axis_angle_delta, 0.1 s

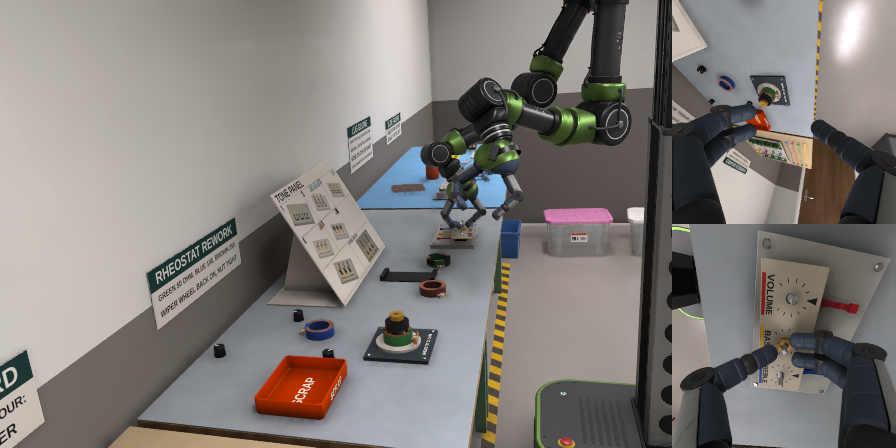R 440 33 34, 1 0 -100, 96 27 1, 12, tips 0 -15 129, 12 14 130, -12 14 131. L 345 558 229, 31 39 -87, -94 24 -23, 56, tips 0 37 134, 12 -36 136, -12 -36 136. Base. Camera 227 1777 572, 32 -91 -28, -95 -30 -9

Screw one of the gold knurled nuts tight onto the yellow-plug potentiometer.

right position: 0.0 -0.1 0.1; rotation: -0.01 0.01 1.00 36.5; gripper: 1.2; thumb: 0.0 0.0 0.0; index: 0.0 0.0 0.0; middle: 0.0 0.0 0.0
left position: 0.0 0.0 0.0; gripper: 5.5; thumb: 0.0 -0.1 0.0; index: 0.0 0.0 0.0; middle: 0.0 0.0 0.0
base: 0.0 0.0 0.0
